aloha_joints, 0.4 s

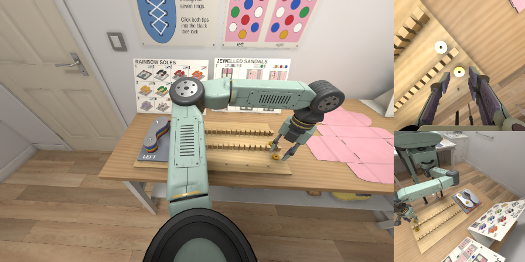R joints -13 107 83 107 72 91 -52, 571 -315 64, 0 0 -100, -68 -73 0, 40. Torso joints 584. Base. Head 3 45. Camera 237 4 496, 71 4 -71, 5 -100 0
[-0.234, 1.870, 1.455, 1.867, 1.250, 1.592, -0.906, 0.33, 0.584, 0.000, 0.000, 0.000, 0.051, 0.785]

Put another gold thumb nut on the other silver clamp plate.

[-0.234, 1.865, 1.478, 1.877, 1.261, 1.570, -0.972, 0.33, 0.584, 0.000, 0.000, 0.000, 0.050, 0.785]
